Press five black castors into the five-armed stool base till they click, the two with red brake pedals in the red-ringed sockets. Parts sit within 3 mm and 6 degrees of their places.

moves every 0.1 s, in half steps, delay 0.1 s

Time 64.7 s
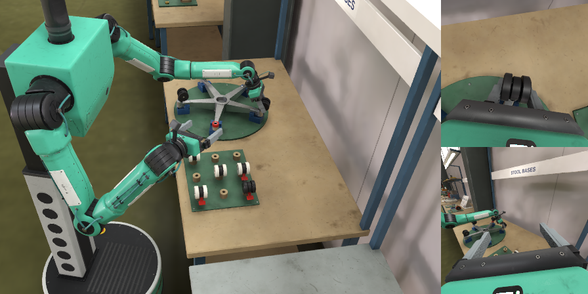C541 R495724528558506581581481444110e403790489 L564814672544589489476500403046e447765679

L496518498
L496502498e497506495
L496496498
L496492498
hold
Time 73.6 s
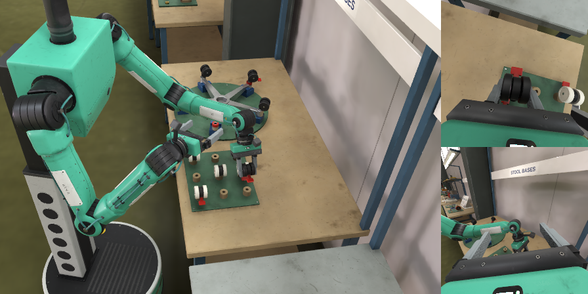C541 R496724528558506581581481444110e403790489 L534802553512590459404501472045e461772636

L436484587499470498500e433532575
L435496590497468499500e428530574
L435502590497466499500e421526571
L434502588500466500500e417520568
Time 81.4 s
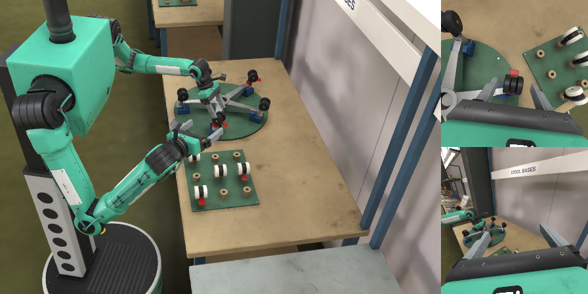C541 R496724529558507581581481444110e403790489 L507796644542588478454500411072e403766698

L454440521e470474525
L463458515
L472470512
L484480508
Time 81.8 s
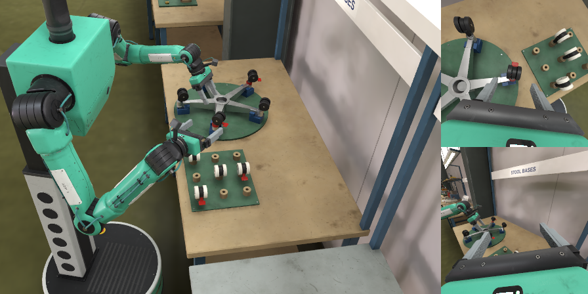C541 R495724529558507581581481444110e403790489 L498783649542588478454500411072e397760703

L490488503
L493494500
hold
hold
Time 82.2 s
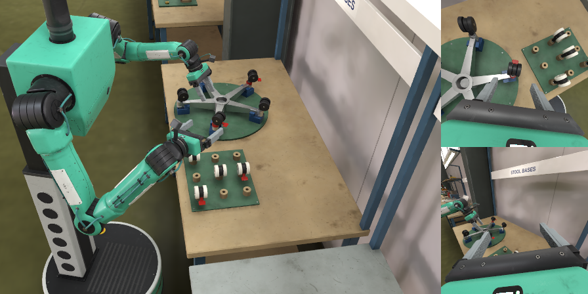C541 R496724529558507581581481444110e403790489 L496781650542588478454500411072e395759704

hold
hold
hold
hold
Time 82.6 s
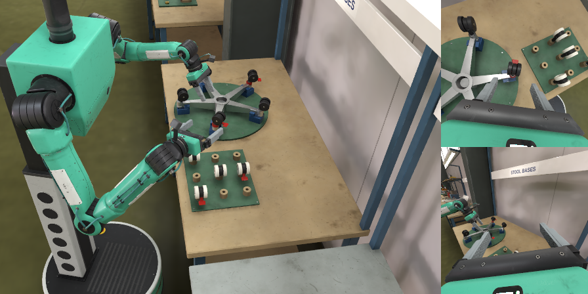C541 R496724529558507581581481444110e403790489 L496781650542588478454500411072e395759704

hold
hold
hold
hold
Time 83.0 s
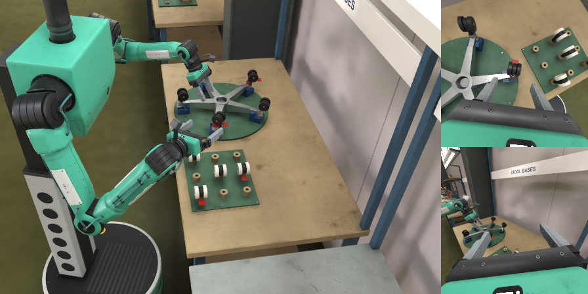C541 R496724529558507581581481444110e403790489 L496781650542588478454499411072e395759704

done
